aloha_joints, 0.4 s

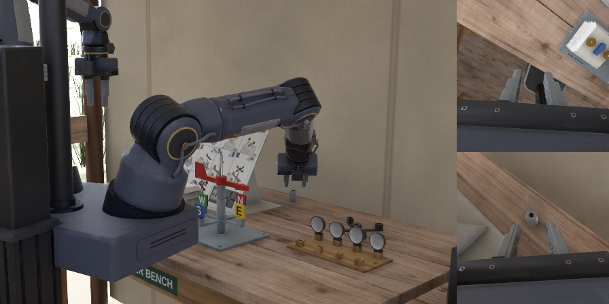R joints 18 78 35 52 -49 22 -16, 773 -124 70, 60 36 -71, 51 -86 0, 40. L joints -22 9 -29 102 -17 69 12, 403 299 315, 0 0 -100, 21 -98 0, 34. Torso joints 576. Base. Camera -960 -997 533, 83 53 -19, 54 -84 0
[-0.392, 0.148, -0.502, 1.774, -0.296, 1.210, 0.208, 0.31, 0.308, 1.363, 0.606, 0.912, -0.859, 0.382, -0.285, 0.36, 0.576, 0.000, 0.000, 0.000]

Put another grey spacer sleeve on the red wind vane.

[-0.392, 0.149, -0.502, 1.773, -0.295, 1.211, 0.207, 0.31, 0.304, 1.379, 0.610, 0.898, -0.859, 0.375, -0.291, 0.36, 0.576, 0.000, 0.000, 0.000]
